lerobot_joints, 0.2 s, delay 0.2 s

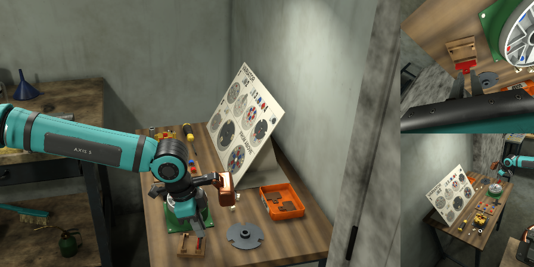R joints 0 -1 106 -1 58 3, 704 0 70, 30 -1 -95, 5 100 0, 15. Camera 748 -791 826, -4 86 -51, 100 4 -2
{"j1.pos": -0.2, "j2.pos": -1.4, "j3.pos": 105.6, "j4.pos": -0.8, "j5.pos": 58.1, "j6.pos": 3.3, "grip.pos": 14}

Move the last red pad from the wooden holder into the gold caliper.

{"j1.pos": 0.4, "j2.pos": -1.3, "j3.pos": 100.1, "j4.pos": 1.4, "j5.pos": 65.8, "j6.pos": -5.2, "grip.pos": 0}
